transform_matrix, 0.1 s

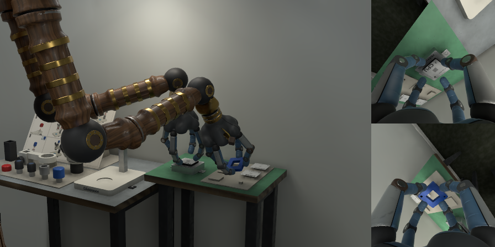R 707 -133 884, 48 8 -87, -55 80 -23, 51, tips 0 -35 177, 35 0 178, 0 35 177, -36 0 177. L 626 82 861, 19 13 -97, -61 79 -1, 62, tips 0 41 179, 40 0 179, 0 -41 179, -41 0 179. Base. Camera -46 -1471 1367, 39 89 -23, 92 -40 1
right matrix: -0.676 -0.555 0.485 0.707 -0.597 0.798 0.081 -0.133 -0.432 -0.235 -0.871 0.884; gripper: 0.051; thumb: 0.000 -0.035 0.177; index: 0.035 0.000 0.178; middle: 0.000 0.035 0.177; ring: -0.036 0.000 0.177
left matrix: -0.767 -0.614 0.185 0.626 -0.600 0.789 0.133 0.082 -0.228 -0.009 -0.974 0.861; gripper: 0.062; thumb: 0.000 0.041 0.179; index: 0.040 0.000 0.179; middle: 0.000 -0.041 0.179; ring: -0.041 0.000 0.179
base: 0.000 0.000 0.000

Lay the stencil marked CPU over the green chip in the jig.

right matrix: -0.703 -0.571 0.424 0.699 -0.601 0.796 0.074 -0.102 -0.380 -0.203 -0.903 0.887; gripper: 0.036; thumb: 0.000 -0.009 0.163; index: -0.004 0.001 0.154; middle: 0.000 -0.003 0.155; ring: 0.003 0.001 0.154
left matrix: -0.762 -0.610 0.218 0.603 -0.604 0.791 0.101 0.092 -0.234 -0.054 -0.971 0.888; index: 0.041 0.000 0.179
